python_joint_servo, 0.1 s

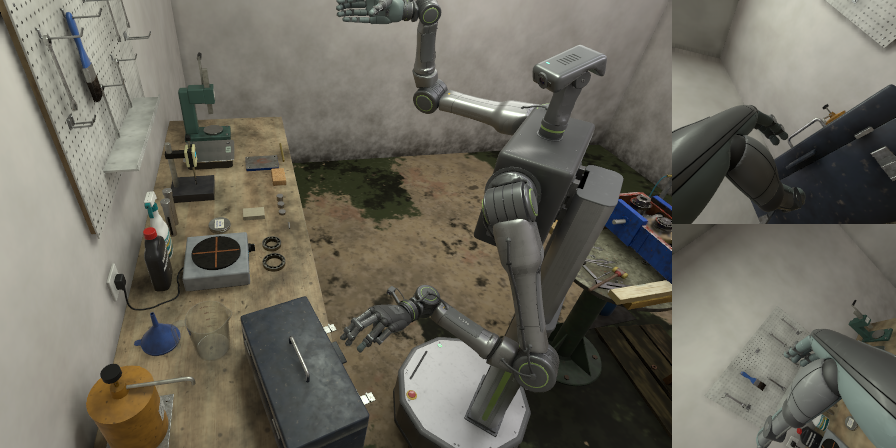R joints 81 21 100 44 -80 102, 705 -8 827, 20 98 -4, 98 -20 2, 114, tips 18 -13 147, 25 124 148, 5 125 149, -15 125 145, -33 123 122. L joints -33 18 133 -74 -74 81, 276 597 161, 27 79 -54, -18 -51 -84, 82, tips 18 -6 148, 28 -106 149, 7 -106 149, -12 -48 79, -25 -46 71. Torso joints 897. Camera -31 1230 1125, 41 -66 -62, -83 -56 5
right.servo_j([1.412, 0.364, 1.746, 0.763, -1.401, 1.776])
right.gripper.move(0.114)
right.move_thumb(0.018, -0.013, 0.147)
right.move_index(0.025, 0.124, 0.148)
right.move_middle(0.005, 0.125, 0.149)
right.move_ring(-0.015, 0.125, 0.145)
right.move_little(-0.033, 0.123, 0.122)
left.servo_j([-0.583, 0.310, 2.326, -1.289, -1.285, 1.420])
left.gripper.move(0.082)
left.move_thumb(0.018, -0.006, 0.148)
left.move_index(0.028, -0.106, 0.149)
left.move_middle(0.007, -0.106, 0.149)
left.move_ring(-0.012, -0.048, 0.079)
left.move_little(-0.025, -0.046, 0.071)
torso.move(0.897)

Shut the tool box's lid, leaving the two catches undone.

right.servo_j([1.412, 0.361, 1.743, 0.761, -1.401, 1.774])
left.servo_j([-0.626, 0.214, 2.457, -1.239, -1.260, 1.291])
left.gripper.move(0.102)
left.move_thumb(0.018, 0.006, 0.148)
left.move_index(0.028, -0.117, 0.149)
left.move_middle(0.007, -0.117, 0.149)
